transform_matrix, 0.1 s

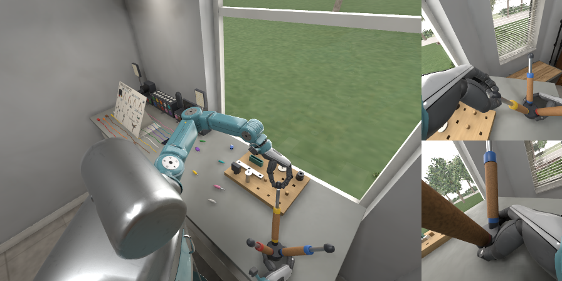R 458 156 17, -3 93 -36, 100 3 0, 60, tips 15 9 124, 24 84 126, 7 83 125. L 458 299 255, 0 -47 -88, -100 0 0, 15, tips 15 -31 124, 24 -61 125, 6 -62 126. Base. Camera 286 -167 863, -11 75 -65, 99 9 -6
right matrix: -0.013 0.999 -0.030 0.458 0.364 0.032 0.931 0.156 0.931 0.001 -0.365 0.017; gripper: 0.060; thumb: 0.015 0.009 0.124; index: 0.024 0.084 0.126; middle: 0.007 0.083 0.125
left matrix: 0.000 -1.000 -0.005 0.458 -0.882 0.002 -0.471 0.299 0.471 0.004 -0.882 0.255; gripper: 0.015; thumb: 0.015 -0.031 0.124; index: 0.024 -0.061 0.125; middle: 0.006 -0.062 0.126
base: 0.000 0.000 0.000

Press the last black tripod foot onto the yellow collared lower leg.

right matrix: -0.014 0.999 -0.029 0.458 0.364 0.032 0.931 0.156 0.931 0.002 -0.364 0.017; gripper: 0.045; thumb: 0.016 0.029 0.122; index: 0.023 0.076 0.126; middle: 0.006 0.073 0.124
left matrix: 0.005 -1.000 0.005 0.458 -0.885 -0.007 -0.466 0.298 0.466 -0.002 -0.885 0.250; gripper: 0.001; thumb: 0.016 -0.045 0.120; index: 0.023 -0.055 0.123; middle: 0.007 -0.056 0.123
